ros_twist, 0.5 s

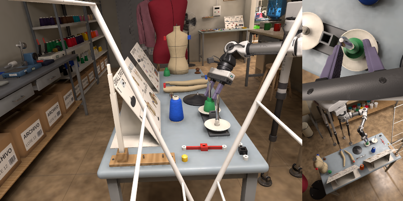R 739 50 99, 56 15 -81, 25 -97 0, 36. Base. Camera 1212 851 467, -22 -90 -38, -96 27 -8

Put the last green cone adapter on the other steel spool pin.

twist: {linear: {x: -0.063, y: -0.141, z: 0.088}, angular: {x: 0.00, y: -0.02, z: -0.32}}
gripper: {position: 0.052}
cmd_vel: {linear: {x: 0.000, y: 0.000}, angular: {z: 0.000}}
